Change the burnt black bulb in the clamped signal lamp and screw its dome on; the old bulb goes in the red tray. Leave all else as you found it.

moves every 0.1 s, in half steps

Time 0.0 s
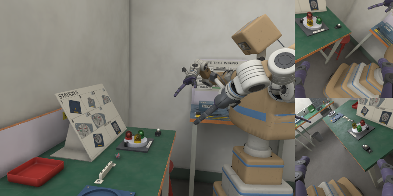C510 R554544557461550422434544561126t500426646i500574647e615534647 L556545434482557580576456548126t500575646i500426647e625478381

R502498500 L502498500
R502494500 L502494500
R504482501e498488498 L502482500e505494491
R504468501e500472500 L504468499e506484487
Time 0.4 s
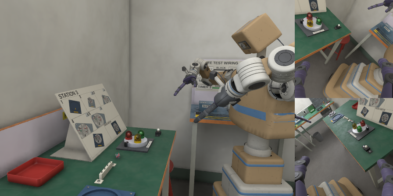C510 R554542557461550422434544561126t500426646i500574647e615533647 L556542434482557580576456548126t500575646i500426647e625478381

R504456499e498462498 L504456499e507474489
R502448500e491464495 L502448500e507472491
R502448500e491462495 L502448500e507468493
R502454500e495462497 L502454502e503466494
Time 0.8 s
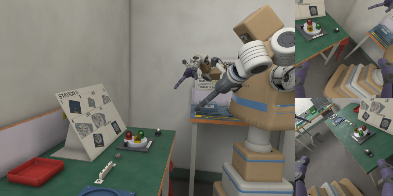C510 R554531557462550422434544561126t500426646i500574647e614524647 L556532434482557580576456548126t500575646i500426647e628471378

R502460500e498464498 L502458502e499466494
R502456502e498462498 L502454500e501464494
R502456502e500460498 L502456500e499464496
R502456500e498460498 L502458500e499464496
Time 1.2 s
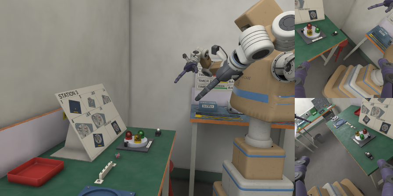C510 R554523557461550422434544561126t500426646i500574647e614515646 L556523434482557580576456548126t500575646i500426647e628464377

R502456500e498462498 L502456502e499466496
R502456500e498462498 L502456502e501466496
R502462502e500464498 L504462499e499468496
R502460502e500464498 L502460500e499468494
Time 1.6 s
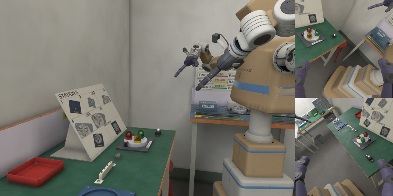C510 R554514557461550422434544561126t500426646i500574647e614507646 L556515434482557580576456548126t500575646i500426647e629456376

R504466499e502464500 L502466500e497470494
R502476500e504470499 L502474500e495474495
Le495488495
hold
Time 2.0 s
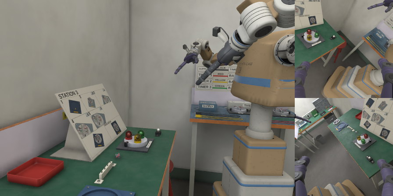C510 R554510557462550422434544561126t500426646i500574647e615500646 L556511434482557580576456547126t500575646i500426647e628451375

hold
hold
hold
B500500499
B500502493
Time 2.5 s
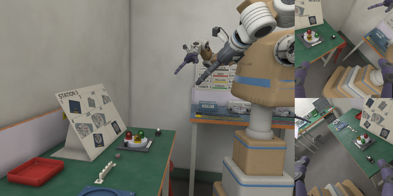C510 R554510557461550422434544561126t500426646i500574647e615500646 L555511434483557580577456547126t500575646i500426647e628452375

B501506484
B503510473
B504514462
R502496498 B504518451
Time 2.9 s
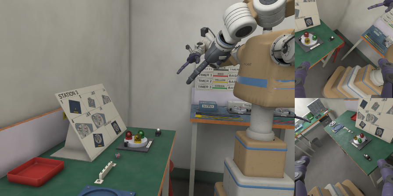C510 R558510560454550426440544567126t500426646i500574647e625501644 L548511438490557582581456540126t500575646i500426647e617452372

B505520443
B506523436
B506525430
B507526426
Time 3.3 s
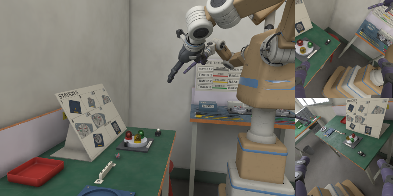C510 R568510566440550437454544578126t500426646i500574647e649500635 L533511448507557582587456523126t500575646i500426647e589452370

B508528421
B508528422
B507528423
B507527424
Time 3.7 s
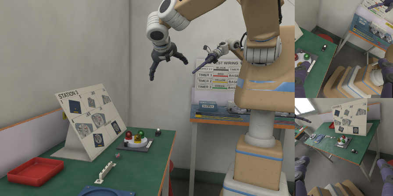C510 R579510569427550453474544586126t500426646i500574647e674500618 L518511463526557578590456502126t500575646i500426647e555452374

B507526426
B507524433
B505521441
B504518449
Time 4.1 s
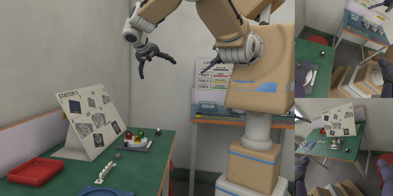C510 R588510570420550466489544589126t500426646i500574647e693500598 L509511476539557572589456486126t500575646i500426647e526452384

B504516458
B503512469
B502507480
hold
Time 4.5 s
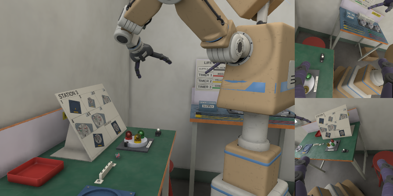C510 R594510570417550475499544590126t500426646i500574647e700500588 L505511484546557568587456477126t500575646i500426647e513452391

hold
hold
hold
hold
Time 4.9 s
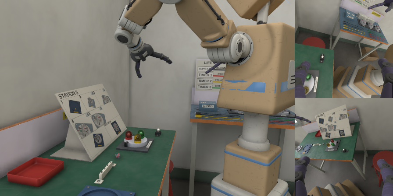C510 R594510570417550474498544590126t500426646i500574647e701500587 L506511484546557568587456477126t500575646i500426647e513452391

hold
hold
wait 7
Lt500496500i500505500
Lt500488500i500512500
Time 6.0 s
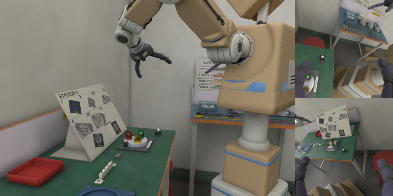C510 R594510570417550474498544590126t500426646i500574647e701500587 L506511484546557568587456477126t500572646i500429647e513452391

Lt500488500i500512500
Lt500490500i500511500
Lt500493500i500511500
Lt500495500i500511500
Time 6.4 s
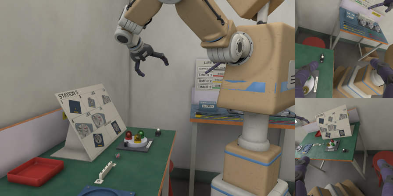C510 R594510570417550474498544590126t500426646i500574647e701500587 L506511484546557568587456477097t500558646i500445647e513452391

Lt500495500i500511500
Lt500494500i500511500
L504496497t500493500i500511500
L504494497t500492500i500511500
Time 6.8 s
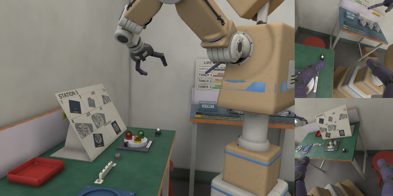C510 R594510570417550474498544590126t500426646i500574647e701500587 L506510484546557568587456477076t500551646i500458647e513452391

Lt500492500i500512500
Lt500492500i500512500
Lt500492500i500506500
Lt500492500i500506500
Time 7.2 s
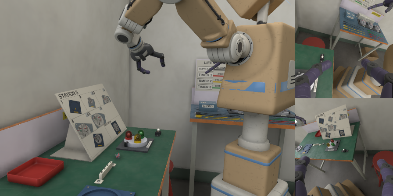C510 R594510570417550474498544590126t500426646i500574647e701500587 L506510484546557568587456477056t500542646i500469647e513451391

Lt500489500
Lt500495500i500502500
Lt500491498i500515496
Lt500495500i500501500
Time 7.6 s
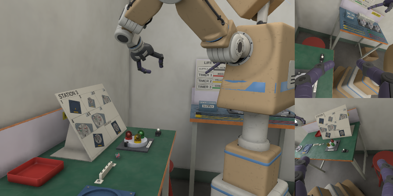C510 R594510570417550474498544590126t500426646i500574647e700500587 L506510484546557568587456477036t500530646i500478645e513451391

L502498498t500491498i500510497
L497500496500496498500t500499500i500494501
L489504493500490498500i500495501
L482508488501484496500e501520480
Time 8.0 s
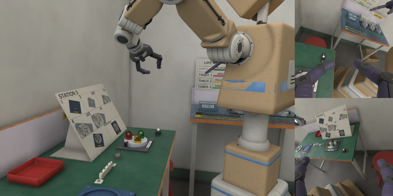C510 R594510570417550474498544590126t500426646i500574647e700500587 L504511484543556570588455482036t500527645i500474646e514452390

L476514485501478494500t500501501e500534470
L472522484501472492500e501542466
L472532484500470488500e499548466
L474542485498468484500e496556470
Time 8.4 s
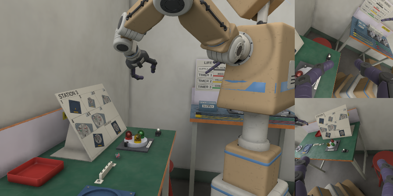C510 R594510570417550474498544590126t500426646i500574647e701500587 L497517481533552579585448500038t500528646i500473647e514461383

L479552491496468482500e494566471
L490562499495472480500e489576477
L505570509491478481500e482580488
L519576520487484482500e476580501
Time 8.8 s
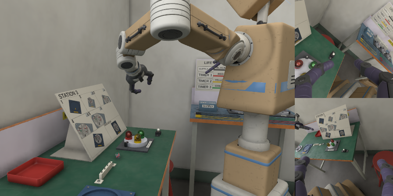C510 R594510570417550474498544590126t500426646i500574647e700500587 L495530481525552582576437516038t500528646i500473647e512477378

L534578528483490482500e468580518
L549580536478496487500e464572533
L558576539473504496500e458562548
L561572532470510502500e456552561
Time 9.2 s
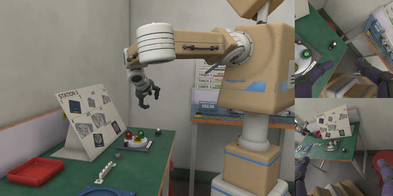C510 R594510570417550474498544590126t500426646i500574647e700500587 L504548488528561574569434528038t500528646i500473647e504492384

L558564526467516511500e453532573
L547558516467520521500e455512581
L529548504466522529500e460496580
L511538492466522535500e465480582
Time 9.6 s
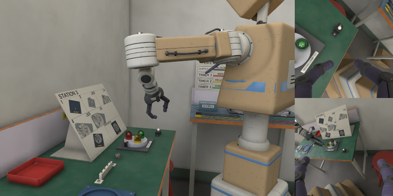C510 R594510570417550474498544590126t500426646i500574647e701500587 L514563491526582550583454532038t500528646i500473647e495496400

L490528485467522541500e471468581
L473516481470520546500e476460578
L459504479474518546500e487460568
L451494478476516546500e490456562
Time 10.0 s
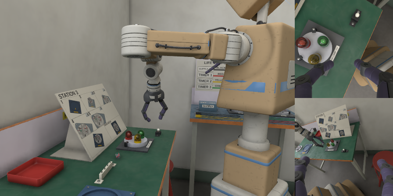C510 R594510570417550474498544590126t500426646i500574647e701500587 L508567488505595531596486525038t500528646i500473647e490488415

L451486480481512541500e497456555
L451480482485510536500e500458542
L460480487488508528500e500468530
L472484490491506519500e502478526
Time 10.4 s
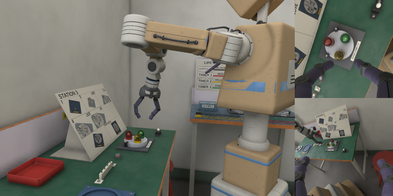C510 R594510570417550474498544590126t500426646i500574647e701500587 L496563484480596520597517516038t500528646i500473647e490480423

L485490494496502513500e500490516
L494494497e501494510
Le501498504
hold
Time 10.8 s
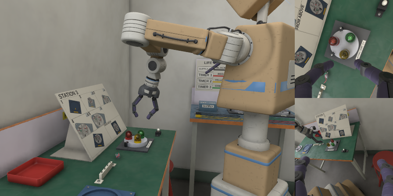C510 R594510570417550474498544590126t500426646i500574647e701500587 L494563483477595519597520516038t500528646i500473647e490478425

hold
L498508498497492492500e502496512
L492522499494480485500e500496516
L484534502491468479500e497508523
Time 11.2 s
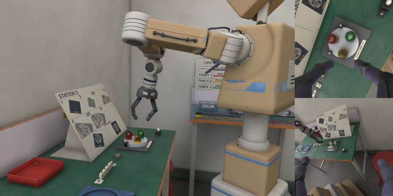C510 R594510570417550474498544590126t500426646i500574647e701500587 L494565483481597515596516522038t500528646i500473647e490478427

L482546500488460473500e496520531
L480554501488460473500
L482556500489464477500
L490554499490474485500
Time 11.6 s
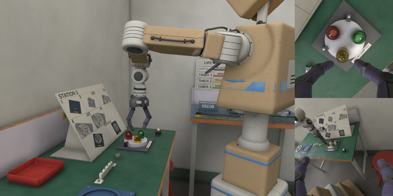C510 R594510570417550474498544590126t500426646i500574647e701500587 L490577484497600502588501548038t500528646i500473647e490483434

L495550497495486495500
L500542498
L502530498t500495500i500505500
L500516498
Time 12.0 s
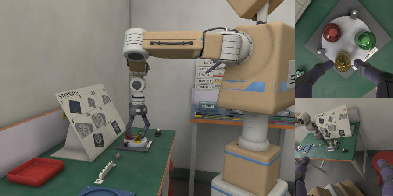C510 R594510570417550474498544590126t500426646i500574647e701500587 L489587483500600500584500554034t500525646i500475647e490489437

L502504498500500500500t500494500i500505500
Lt500495500i500501500
Lt500494500
Lt500496498i500507498
Lt500490496i500519494
Lt500483492i500529488
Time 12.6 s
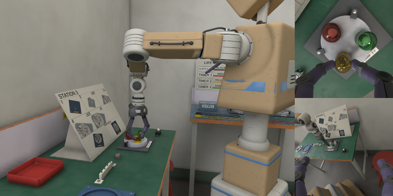C510 R594510570417550474498544590126t500426646i500574647e701500587 L489588483500600500584500554027t500520646i500477647e490489438

Lt500481492i500530487
L500496498500492500500t500481492
L500496498500452500500
L500496498500408500500
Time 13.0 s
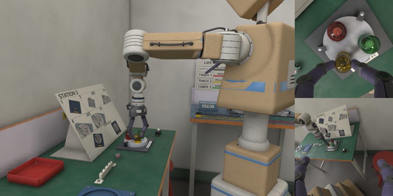C510 R594510570417550474498544590126t500426646i500574647e701500587 L489588483500600500569500573026t500520646i500478646e490490437

L500496498500384500500
L500496498500382500500
L500496498500382502500
L501496496500382502500
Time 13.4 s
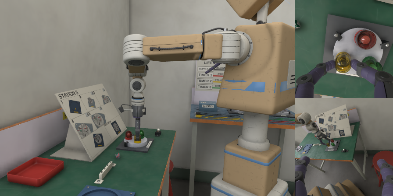C510 R594510570417550474498544590126t500426646i500574647e701500587 L489587484500600500488500599025t500520646i500478646e490494436

L502496498500382500500
L502496498500384500500
L502496498500382500500e501496504
L502496498500382500500
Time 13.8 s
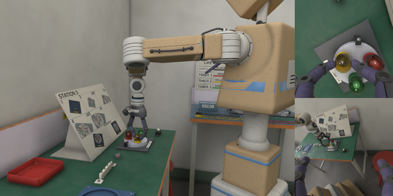C510 R594510570417550474498544590126t500426646i500574647e701500587 L488587483500600500416500554025t500520646i500478646e490495435

L502496498500384500500e501498504
L502496498500382500500e501496504
L502496498500384500500
L502496500500382500500e501500504
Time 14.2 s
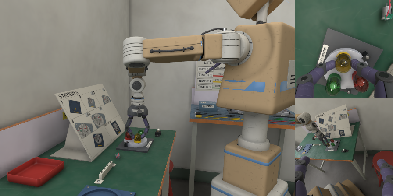C510 R594510570417550474498544590126t500426646i500574647e701500587 L488587483500600500405500470025t500520646i500478646e490495435

L502496500500382500500e501498504
L502496500500382500500
L502496500502382500500e500498502
L502496500502384500500
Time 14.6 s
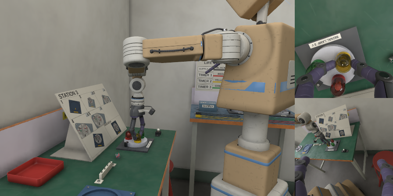C510 R594510570417550474498544590126t500426646i500574647e701500587 L488587483500600500461500408025t500520646i500478646e490495435

L502496500500380500500e501500504
L502496500500380500500e501492504
L502496500500384500500
L500496500500382500500
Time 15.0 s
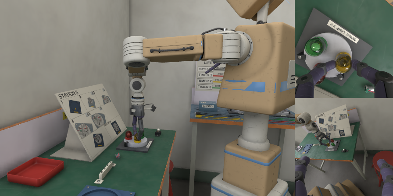C510 R594510570417550474498544590126t500426646i500574647e701500587 L489587483500600499547499412025t500520646i500478646e490495435

L500496500500384500500
L500496500502388502500t500485494i500522492e500510500
L500496500502432502500t500495498i500508498
L500496500500484500500t500501500i500499500
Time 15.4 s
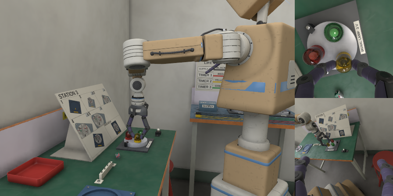C510 R594510570417550474498544590126t500426646i500574647e701500587 L489587483500600500589500455026t500521646i500478646e490497434

L500496498500542500500t500503500i500497500
L502498498500588500500t500503500i500495500
L502498498500608500500
L502498498500612500500i500498500e499484510
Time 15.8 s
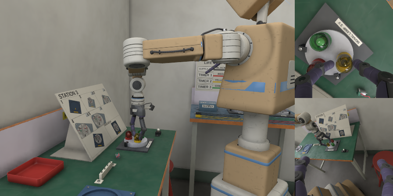C510 R594510570417550474498544590126t500426646i500574647e701500587 L489587483500600500546500411035t500525646i500474646e490496435

L502498498500612500500t500502500
L502498498500610500500
L500498498500612500500
L500498498500604500500t500495500i500505500
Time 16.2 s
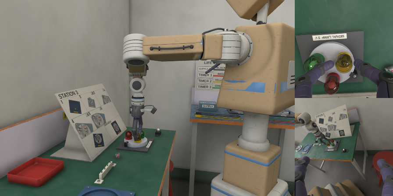C510 R594510570417550474498544590126t500426646i500574647e701500587 L489587483500600500466500406037t500527646i500474646e490493436

L502498498500564500500t500495500
Lt500495500
Lt500499500i500505500
Lt500493498i500510497
Lt500486495i500520493
Lt500479492i500528488
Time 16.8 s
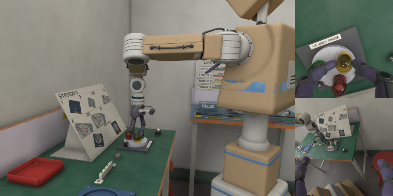C510 R594510570417550474498544590126t500426646i500574647e701500587 L489587483500600500450500414027t500522646i500479646e490493436

L500496500500494500500i500527488
L500496500500458500500t500480492i500528488e501498506
L500496500502418500500
L500494500502400500500
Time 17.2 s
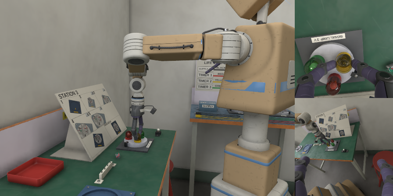C510 R594510570417550474498544590126t500426646i500574647e701500587 L489587483500600500478500402025t500521646i500479646e490493436

L502494500500396500500
L500494500500396500500
L500494500500396500500e500504502
L502492498500396502500e499490508
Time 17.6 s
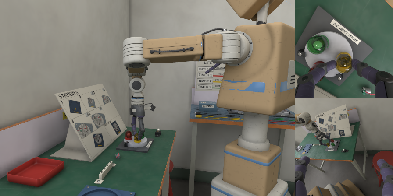C510 R594510570417550474498544590126t500426646i500574647e701500587 L489587483501600500545500411025t500521646i500479646e490495435

L502490498500404502500e500490502
L502494498500440500500
L500498498500476500500
L502498498
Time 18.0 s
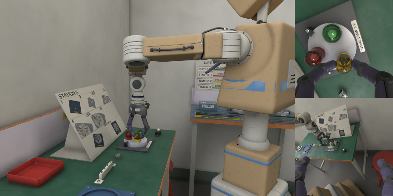C510 R594510570417550474498544590126t500426646i500574647e701500587 L488586483500600500586500449025t500521646i500479646e490494435

hold
L502494498500502500500
L502482498500510500500
L502466498502522502500
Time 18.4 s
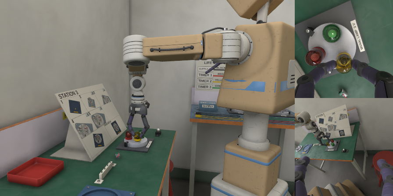C510 R594510570417550474498544590126t500426646i500574647e701500587 L489584483500600500584500446025t500521646i500479646e490494435

L501454494503548506500e498460488
L504448485503570510500e499454478
L506454471504580516500e500466458
L508466456503584522500e502480443
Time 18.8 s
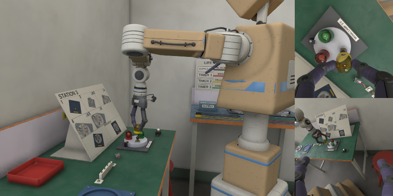C510 R594510570417550474498544590126t500426646i500574647e701500587 L489575481493600505551508414025t500521646i500479646e489486428

L511484444502584528500e505492437
L512494442498582529500
L512498440490584528500
L511502436483588525500
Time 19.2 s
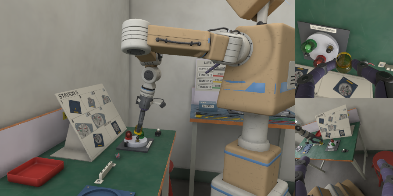C510 R594510570417550474498544590126t500426646i500574647e700501588 L491573470479597512497511401025t500521646i500479646e491485414

L510508438475588511500
L509516444471584498500
L507526451470584488500
L506536459474584483500
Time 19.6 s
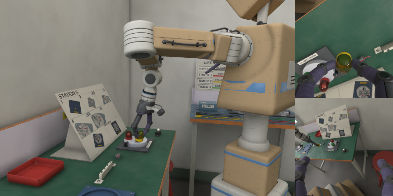C510 R594510570417550474498544590126t500426646i500574647e700501588 L493577457483598508430494428025t500521646i500479646e494489404

L504544471479584483500e500506500
Re500496500 L502548482485584482500e496512513
L501548490490574487500
L501544494495558493500
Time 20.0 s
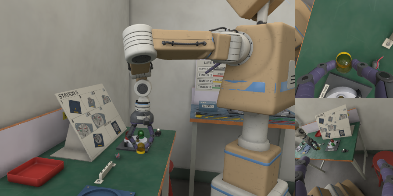C510 R594510570417550474498544590126t500426646i500574647e701500587 L493588452498600501402498481025t500521646i500479646e493492405

L502536498497534496500
L502530498
L502516498
hold
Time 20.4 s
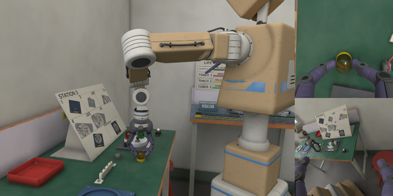C510 R594510570417550474498544590126t500426646i500574647e701500587 L493594452500600499400500496025t500521646i500479646e492494407

hold
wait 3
L500498500
hold
hold
